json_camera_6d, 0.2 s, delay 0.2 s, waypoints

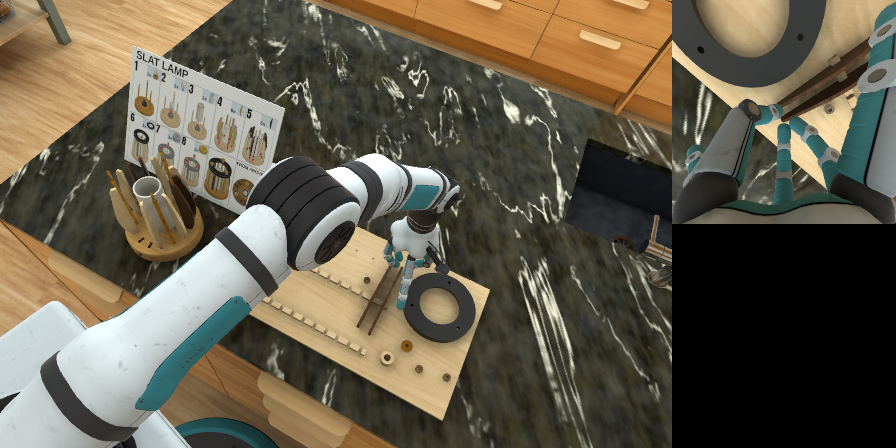R 154 87 1024, -11 60 79, -88 -43 20, 14, tips 0 -15 147, 113 -36 129, 9 12 146, -8 12 147, -113 -37 129. Base. Camera 954, 7 -55 -83
{"arm": {"position": [0.154, 0.087, 1.024], "rotation": [-0.461, 0.675, -0.576, -0.880, -0.431, 0.200], "gripper": 0.014, "thumb": [0.000, -0.015, 0.147], "index": [0.113, -0.036, 0.129], "middle": [0.009, 0.012, 0.146], "ring": [-0.008, 0.012, 0.147], "little": [-0.113, -0.037, 0.129]}, "base": [0.000, 0.000, 0.000]}

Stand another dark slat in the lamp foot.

{"arm": {"position": [0.149, 0.111, 1.035], "rotation": [-0.474, 0.672, -0.570, -0.873, -0.441, 0.207], "gripper": 0.014, "thumb": [0.000, -0.015, 0.147], "index": [0.112, -0.036, 0.129], "middle": [0.009, 0.012, 0.146], "ring": [-0.008, 0.012, 0.147], "little": [-0.112, -0.036, 0.130]}, "base": [0.000, 0.000, 0.000]}
